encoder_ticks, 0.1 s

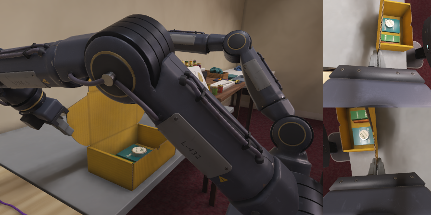R joints -1 39 7 51 -4 91 -83, 581 -180 197, -1 35 -94, 100 -1 -2, 3. L joints 7 41 2 55 19 87 -97, 587 188 160, -2 -65 -76, -100 1 2, 2. Torso joints 375. Base. Camera 108 554 396, 46 -85 -28, -87 -49 5
2037,2487,2125,2632,2004,3081,1104,3,2131,2518,2070,2675,2262,3040,940,2,375,0,0,2048

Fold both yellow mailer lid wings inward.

2038,2486,2125,2636,2005,3080,1107,0,2131,2516,2070,2681,2262,3035,942,0,374,0,0,2048
